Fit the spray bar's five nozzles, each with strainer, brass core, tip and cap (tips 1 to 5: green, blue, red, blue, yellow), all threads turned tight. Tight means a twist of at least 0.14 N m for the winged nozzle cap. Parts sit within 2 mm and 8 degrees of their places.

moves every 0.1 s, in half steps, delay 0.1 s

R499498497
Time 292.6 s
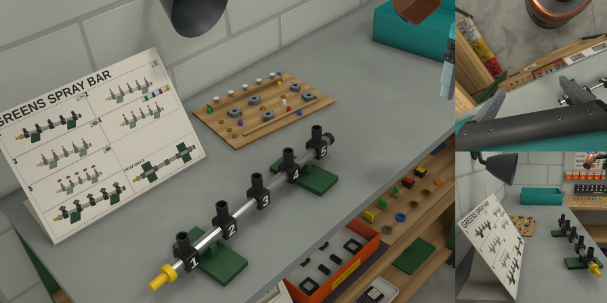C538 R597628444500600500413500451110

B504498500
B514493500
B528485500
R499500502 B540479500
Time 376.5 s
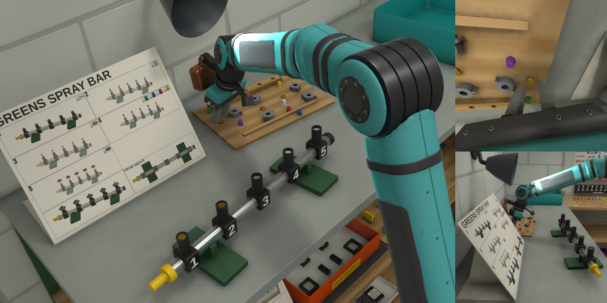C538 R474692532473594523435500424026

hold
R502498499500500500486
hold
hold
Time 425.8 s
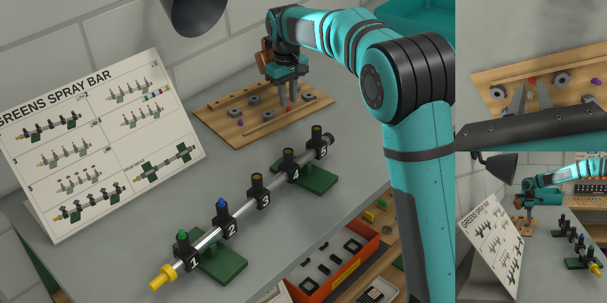C538 R522689538500600500415500447023

hold
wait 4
R498506496
R499514494
R499522494
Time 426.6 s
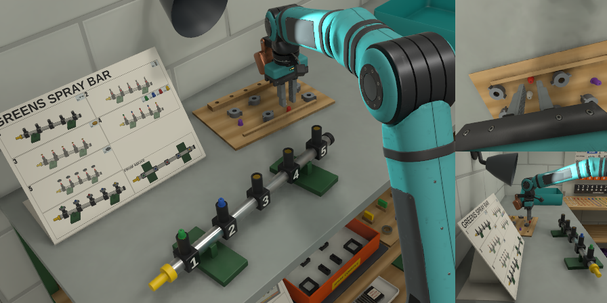C538 R521689538500600500415500447023

R499522497
R499516497
hold
hold
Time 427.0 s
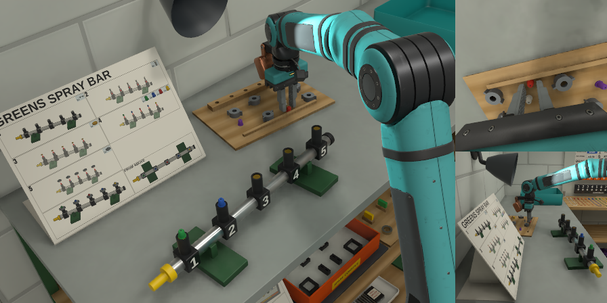C538 R521693538500600500415500447023

R499498497500500500486
hold
hold
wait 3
R499478497
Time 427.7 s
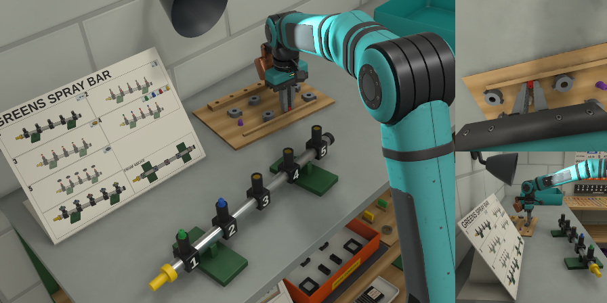C538 R521693538500600500415500447011

R499456497
R498424492
R496400481
R488386455
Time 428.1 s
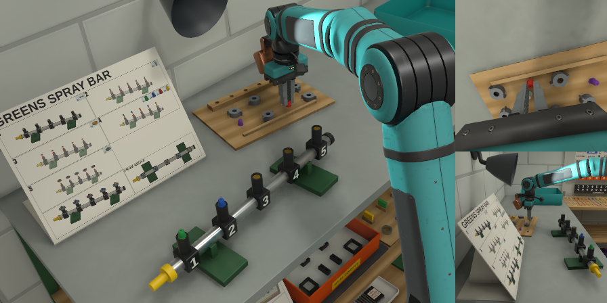C538 R521686538500600500415500447011

R480384426
R471400395
R465418372
R461442355
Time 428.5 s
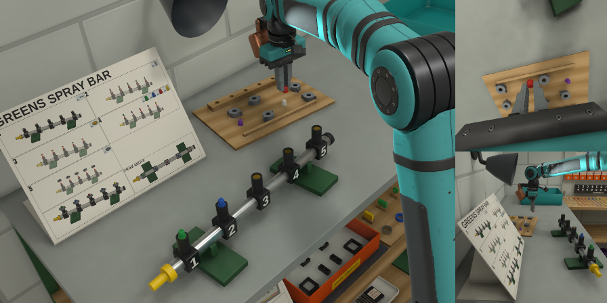C538 R518669526500600500415500447011

R459458350
R458472344
R458484344
R457492341
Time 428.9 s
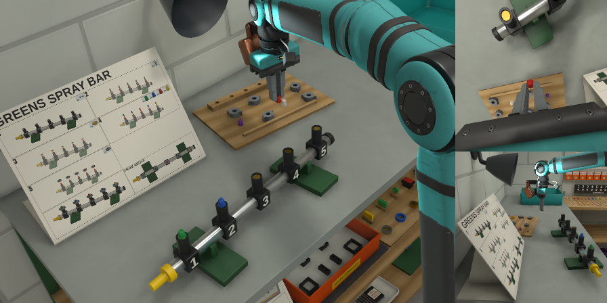C538 R511663502500600501415500447011

R457496341
R459498342
R459500342
R459504342
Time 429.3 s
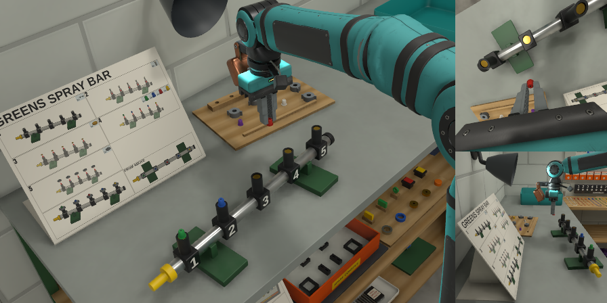C538 R505662478500600501415500447011

R460506345
R464508357
R468510374
R477514405
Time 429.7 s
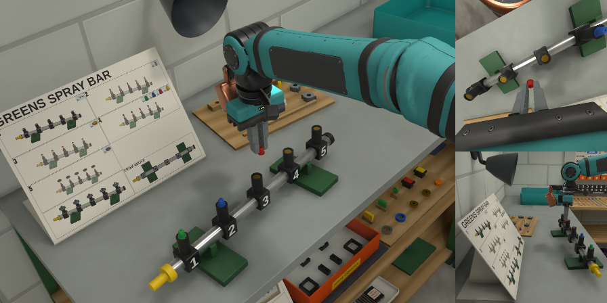C538 R498664454500600501415501447011

R484518436
R492514464
hold
R498500492
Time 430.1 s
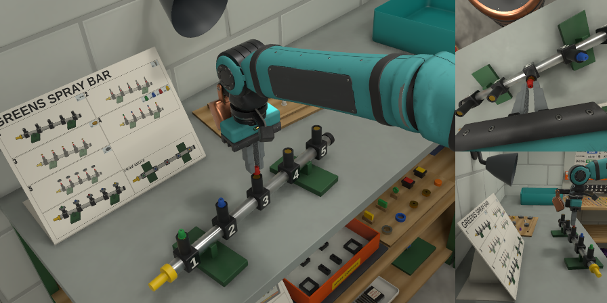C538 R496666444500600500415500447011

hold
hold
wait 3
R503498499
R504498500
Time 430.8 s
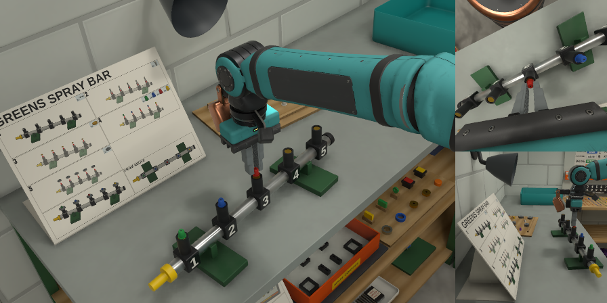C538 R495666443500600500415500447011

hold
hold
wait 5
R499500497
R499502497
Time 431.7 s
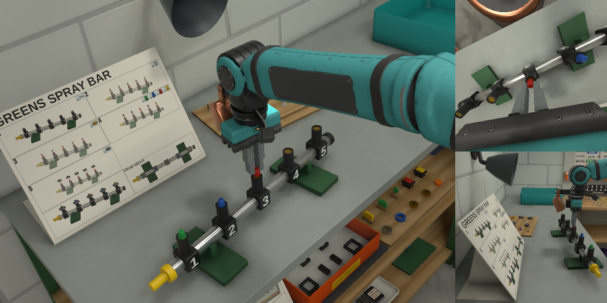C538 R496666443500600500415500447011

R499506497
R501506498
R501506498
R500506500
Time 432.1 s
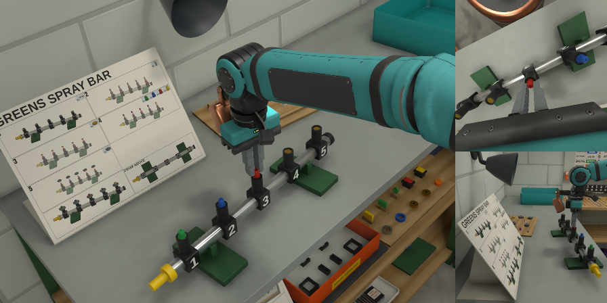C538 R495667443500600500415500447011

hold
hold
hold
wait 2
R501498498500500500508
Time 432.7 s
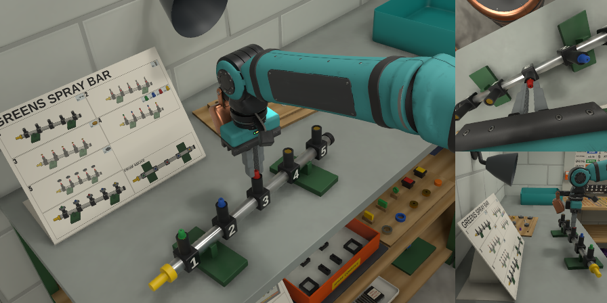C538 R495668443500600500415500447011

hold
hold
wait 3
R503480499
R504462505
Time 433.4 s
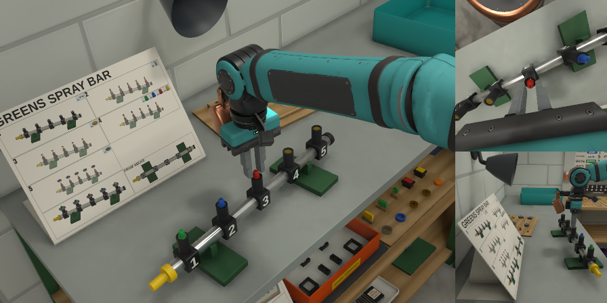C538 R495668443500600500415500447019

R506450528500502500500
R512450557500506500504
R516464595500510500500
R524478625500514500500
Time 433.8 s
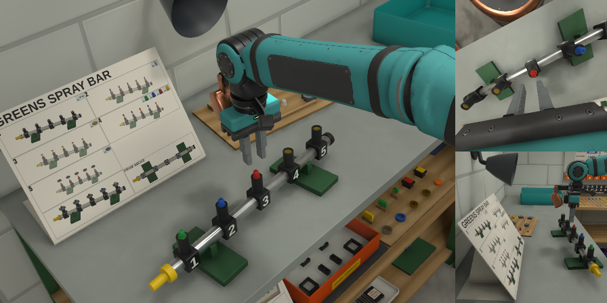C538 R496661448500600500414500448023

R526494645500518500500
R530506655501520498500
R529516658501524498500
R531520658501528498500
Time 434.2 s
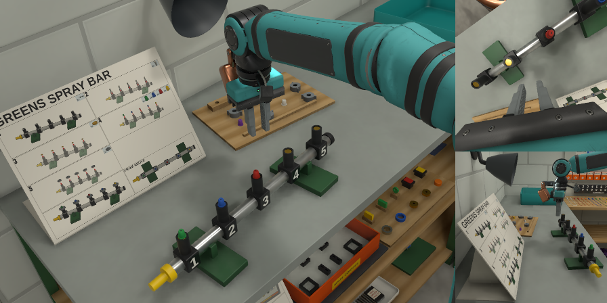C538 R500660471500600499410500457023

R531524659502534501500
R530528659502538501500
R528530659503542499500
R528532659502544499500
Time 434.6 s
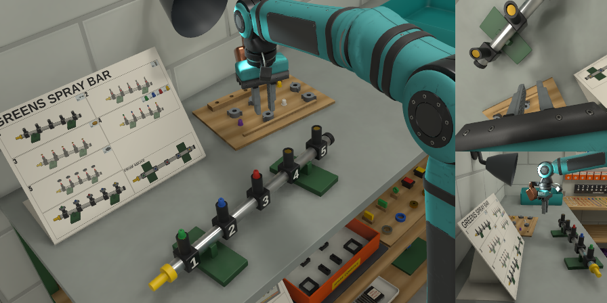C538 R505664497500600499403499474023

R529534657502544499500
R530534657502546500500
R527534656500544500500
R527536655500544500500
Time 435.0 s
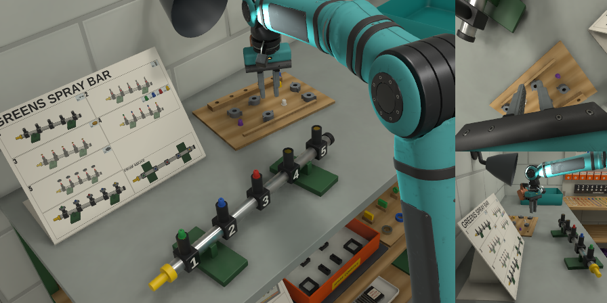C538 R509670522500600500400500499023

R527536656502540500500
R528536654502536500500
R529536656502532500500
R529538655502530500500
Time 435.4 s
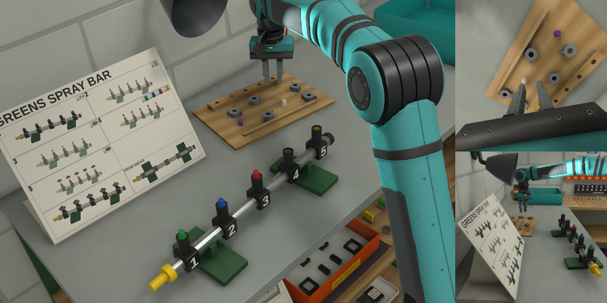C538 R513676547500600499402500520023

R527540654502526500500
R527540650502522499500
R524538637502516499500
R521536620500512500500
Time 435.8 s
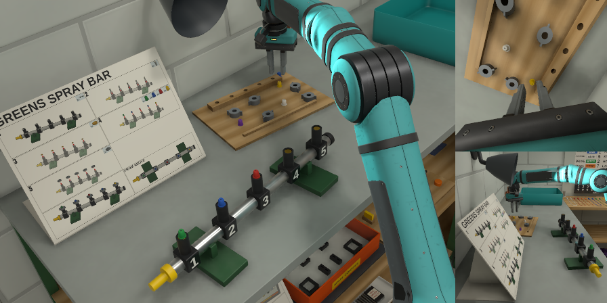C538 R518682572500600500406500534023

R517532590500508500500
R509528561
R505518533
hold
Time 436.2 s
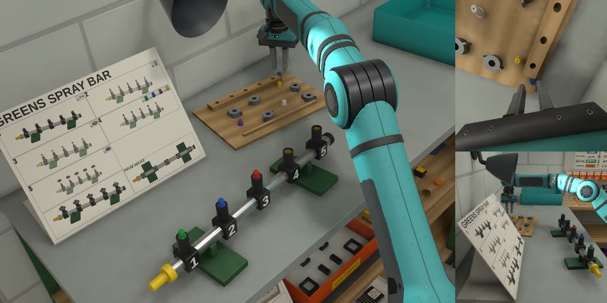C538 R520688586500600499408500538023

R502500504502500499500
hold
hold
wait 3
R498496496
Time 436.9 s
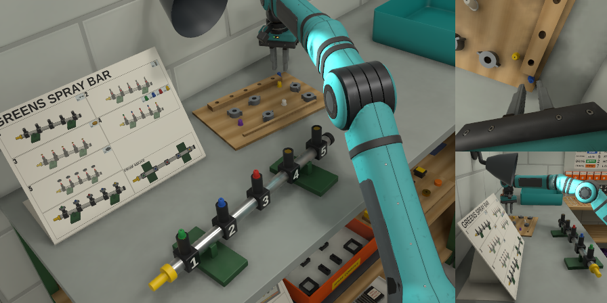C538 R521689588500600500408500538023

hold
hold
R498496496
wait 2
R497504497
R494512496
R494518496
R496520495
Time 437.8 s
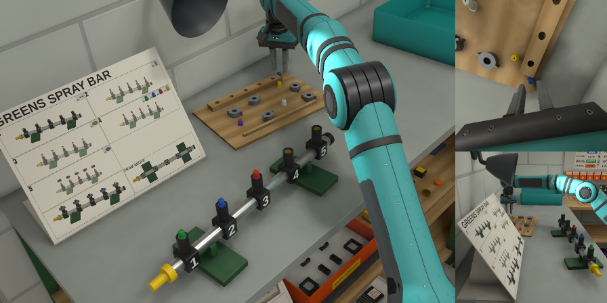C538 R520690588500600500408500538023

R498514496
hold
hold
R499498498500500500486
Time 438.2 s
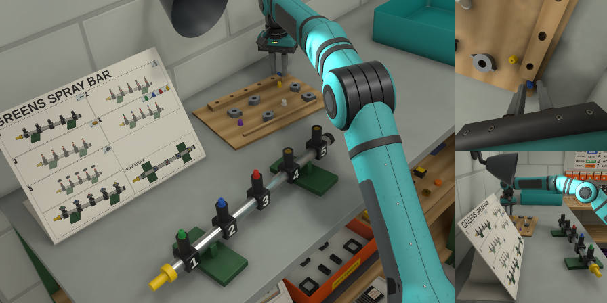C538 R520693587500600500408500538023

hold
hold
hold
hold
hold
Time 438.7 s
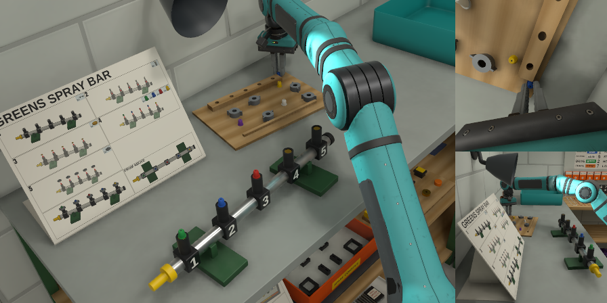C538 R520693587500600500408500538010

R501476497
R500454494
R500432478
R497420456
R497422419
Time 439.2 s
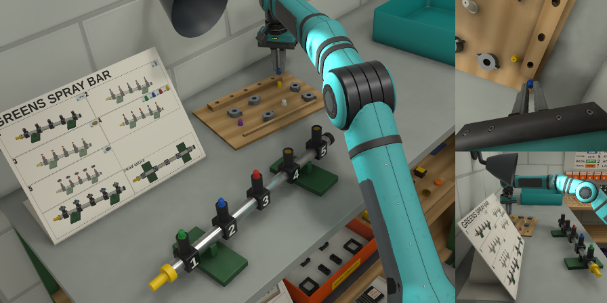C538 R520688587500600500408500538010

R495428383
R494440355
R493450338
R493460332
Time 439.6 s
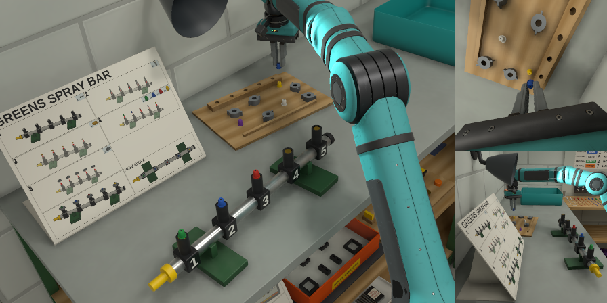C538 R519677572500600500408500538010

R494468329
R493472327
R492474326
R492476326
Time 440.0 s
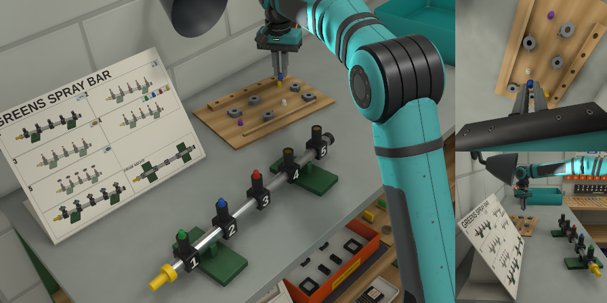C538 R518672545500600500408500538010

R493478327
R492480326
R493480327
R494480325
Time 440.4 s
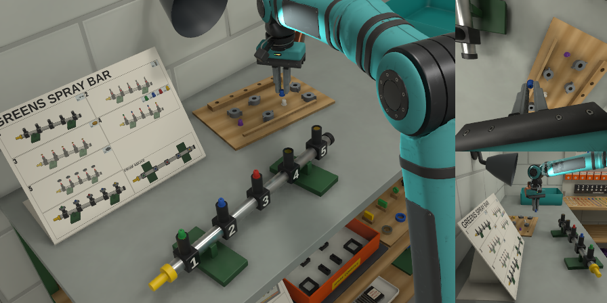C538 R517668518500600500408500538010

R494482325
R495484327
R494486329500500500500
R495490342
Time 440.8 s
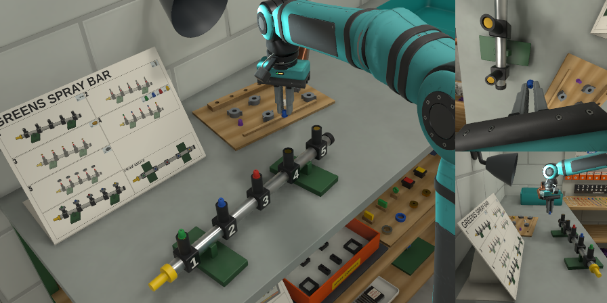C538 R516666490500600500408500538010

R496494359
R496502391
R498508423
R499508455
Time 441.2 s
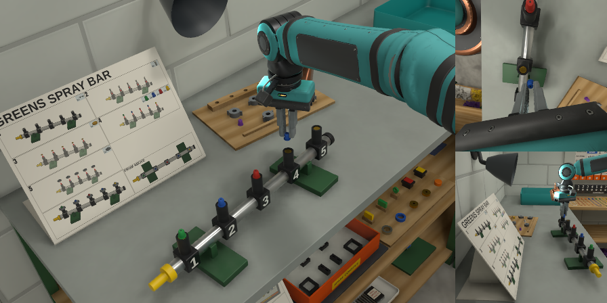C538 R515665467500600501408500538010

hold
hold
hold
hold
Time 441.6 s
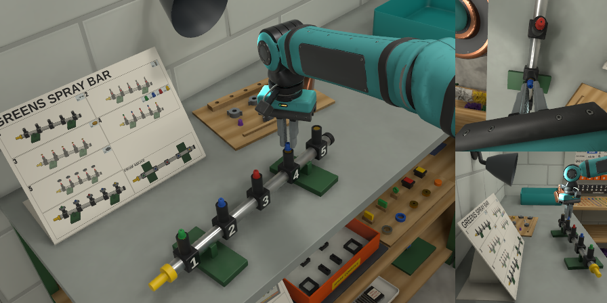C538 R515666462500600500408500538010

hold
hold
R502498499
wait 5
R500500500
R500502500
R500506500
R502506499
